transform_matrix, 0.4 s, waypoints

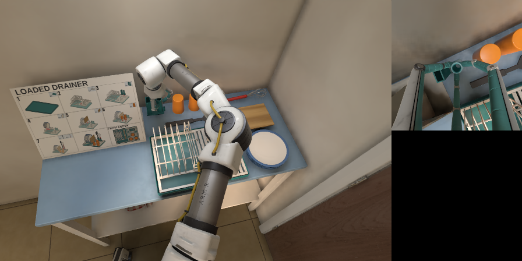R 765 -77 77, 35 3 -94, -59 -76 -25, 23, tips 0 -17 199, 17 10 199, -15 9 199. Base. Camera 100 -231 899, 54 -2 -84, 4 -100 5
matrix: 0.723 -0.594 0.351 0.765 -0.643 -0.765 0.031 -0.077 0.251 -0.248 -0.936 0.077; gripper: 0.023; thumb: 0.000 -0.017 0.199; index: 0.017 0.010 0.199; middle: -0.015 0.009 0.199
base: 0.000 0.000 0.000

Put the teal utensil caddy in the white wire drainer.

matrix: 0.727 -0.586 0.357 0.765 -0.636 -0.771 0.030 -0.078 0.257 -0.249 -0.934 0.114; gripper: 0.007; thumb: 0.000 -0.004 0.195; index: -0.001 0.000 0.193; middle: 0.002 -0.001 0.193
